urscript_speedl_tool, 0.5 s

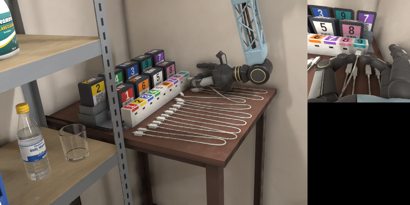R 133 441 1317, -85 20 48, 48 -4 87, 8, tips 0 -19 160, 30 95 177, 0 12 160, -30 94 176. Base. Camera 484, -3 37 93, 100 9 0

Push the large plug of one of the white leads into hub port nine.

speedl(in_tool([0.001, 0.000, -0.011, 0.00, 0.00, 0.00]), a=5)
rq_move(255)
set_thumb([0.000, -0.012, 0.009])
set_index([0.000, -0.006, 0.002])
set_middle([0.000, 0.017, 0.015])
set_ring([0.000, -0.007, 0.004])
set_base([0.000, 0.000, 0.000])
